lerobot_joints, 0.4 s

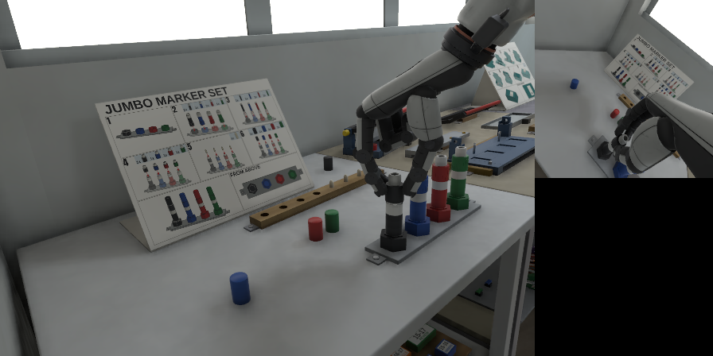R joints -17 -23 130 0 43 -29, 459 175 966, 0 1 -100, 88 47 1, 17, tips 20 45 176, 34 83 178, 9 83 178, -14 61 80, -31 59 72. Torso joints 376. Base. Camera 60 553 1167, 87 -37 -32, -42 -90 -10
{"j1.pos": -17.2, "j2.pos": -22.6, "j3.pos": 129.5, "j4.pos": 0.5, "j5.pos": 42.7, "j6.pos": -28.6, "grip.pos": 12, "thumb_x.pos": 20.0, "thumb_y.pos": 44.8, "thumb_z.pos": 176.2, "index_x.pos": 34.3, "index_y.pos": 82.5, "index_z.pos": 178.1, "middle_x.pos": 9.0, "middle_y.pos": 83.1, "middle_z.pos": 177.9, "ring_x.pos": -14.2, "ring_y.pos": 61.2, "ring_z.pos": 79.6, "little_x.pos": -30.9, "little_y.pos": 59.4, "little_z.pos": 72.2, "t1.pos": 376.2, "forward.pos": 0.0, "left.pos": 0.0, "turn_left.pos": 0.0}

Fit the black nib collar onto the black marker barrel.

{"j1.pos": -26.3, "j2.pos": -23.3, "j3.pos": 130.2, "j4.pos": -28.9, "j5.pos": 44.9, "j6.pos": 16.1, "grip.pos": 1, "thumb_x.pos": 23.0, "thumb_y.pos": 63.7, "thumb_z.pos": 170.2, "index_x.pos": 32.3, "index_y.pos": 73.7, "index_z.pos": 175.1, "middle_x.pos": 8.0, "middle_y.pos": 73.9, "middle_z.pos": 174.5, "ring_x.pos": -14.6, "ring_y.pos": 60.9, "ring_z.pos": 79.6, "little_x.pos": -30.1, "little_y.pos": 59.2, "little_z.pos": 72.8, "t1.pos": 376.0, "forward.pos": 0.1, "left.pos": 0.0, "turn_left.pos": 0.0}
